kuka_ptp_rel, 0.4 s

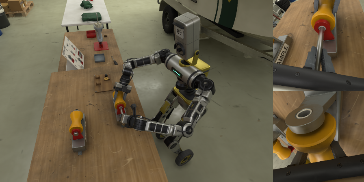R joints 67 32 -56 106 -123 84 162, 528 -72 111, 49 31 -82, -87 25 -43, 52. L joints 58 24 -31 71 -87 83 -92, 566 78 118, 8 -84 -53, -83 23 -50, 15. Torso joints 353. Base. Camera 844 754 961, -36 -66 -65, -88 48 1

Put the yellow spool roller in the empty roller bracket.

R: GRIP(41.6)
L: PTP_REL {A1 -0.83, A2 -2.45, A3 -2.32, A4 4.32, A5 -2.41, A6 -3.42, A7 4.93}
L: GRIP(0.0)
